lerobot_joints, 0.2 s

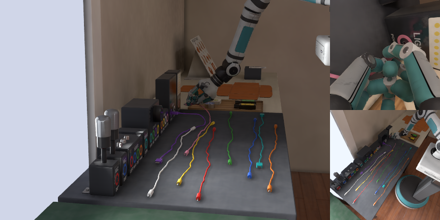R joints 35 68 88 -57 -29 100, 682 -305 39, 71 0 -70, 22 -95 22, 14, tips 0 13 126, 11 -7 144, 4 13 146, 15 -10 105, 22 9 82. Torso joints 813. Base. Camera 359 1984 519, 19 -96 -21, -98 -19 0
{"j1.pos": 34.7, "j2.pos": 68.5, "j3.pos": 88.3, "j4.pos": -57.5, "j5.pos": -29.0, "j6.pos": 99.9, "grip.pos": 9, "thumb_x.pos": 0.0, "thumb_y.pos": 12.8, "thumb_z.pos": 126.4, "index_x.pos": 10.9, "index_y.pos": -7.3, "index_z.pos": 144.5, "middle_x.pos": 4.4, "middle_y.pos": 13.5, "middle_z.pos": 145.6, "ring_x.pos": 14.6, "ring_y.pos": -9.7, "ring_z.pos": 105.4, "little_x.pos": 21.9, "little_y.pos": 8.5, "little_z.pos": 81.9, "t1.pos": 812.7, "forward.pos": 0.0, "left.pos": 0.0, "turn_left.pos": 0.0}

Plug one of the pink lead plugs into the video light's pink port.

{"j1.pos": 34.5, "j2.pos": 70.5, "j3.pos": 86.2, "j4.pos": -54.4, "j5.pos": -31.9, "j6.pos": 97.4, "grip.pos": 13, "thumb_x.pos": 0.0, "thumb_y.pos": 28.0, "thumb_z.pos": 101.5, "index_x.pos": 3.4, "index_y.pos": 4.8, "index_z.pos": 138.1, "middle_x.pos": 4.8, "middle_y.pos": -1.6, "middle_z.pos": 138.8, "ring_x.pos": 12.2, "ring_y.pos": -17.2, "ring_z.pos": 93.5, "little_x.pos": 20.0, "little_y.pos": 6.8, "little_z.pos": 93.6, "t1.pos": 812.7, "forward.pos": -0.1, "left.pos": 0.0, "turn_left.pos": 0.0}
